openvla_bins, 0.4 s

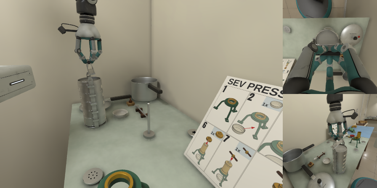R -233 -151 663, -5 95 30, 54 -22 81, 14, tips 0 -20 146, 18 -7 145, 6 14 144, -6 7 140, -16 -2 144. Base. Camera 373, -2 -95 -33

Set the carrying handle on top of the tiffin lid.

128 129 129 128 128 128 0 128 128 128 127 129 128 128 128 128 128 128 128 128 128 128 128 128 128
